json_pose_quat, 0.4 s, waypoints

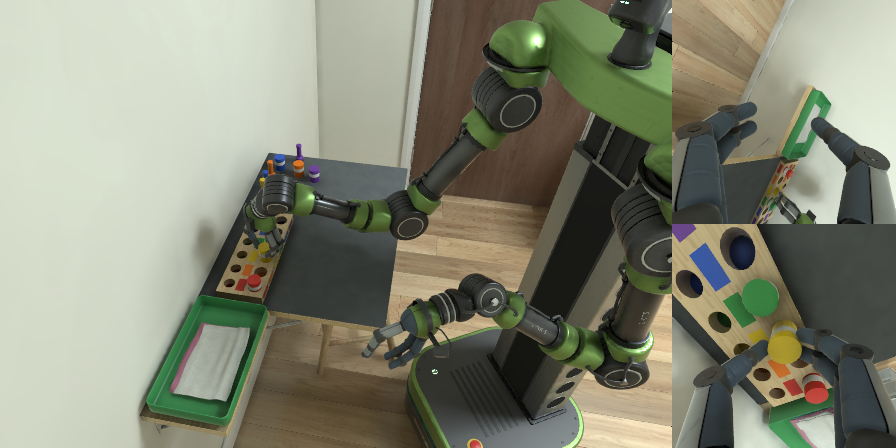R 644 -350 70, 0 0 -100, -61 79 0, 27, tips 0 -23 145, 12 21 146, -12 20 147. L 499 110 162, 71 0 -71, 71 0 71, 60, tips 0 39 145, 12 -38 146, -12 -38 147. Base. Camera 764 595 1045, -24 -68 -69, -95 33 0
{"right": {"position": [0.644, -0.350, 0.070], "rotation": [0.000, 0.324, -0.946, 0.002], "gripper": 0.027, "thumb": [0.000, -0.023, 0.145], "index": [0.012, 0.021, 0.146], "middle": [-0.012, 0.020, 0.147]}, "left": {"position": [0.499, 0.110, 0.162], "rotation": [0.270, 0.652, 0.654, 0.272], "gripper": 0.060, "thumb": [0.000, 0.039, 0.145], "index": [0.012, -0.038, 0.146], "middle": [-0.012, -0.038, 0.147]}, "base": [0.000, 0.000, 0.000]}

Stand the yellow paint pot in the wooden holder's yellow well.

{"right": {"position": [0.644, -0.350, 0.060], "gripper": 0.012, "thumb": [0.000, -0.013, 0.142], "index": [0.012, 0.014, 0.144], "middle": [-0.012, 0.012, 0.144]}}
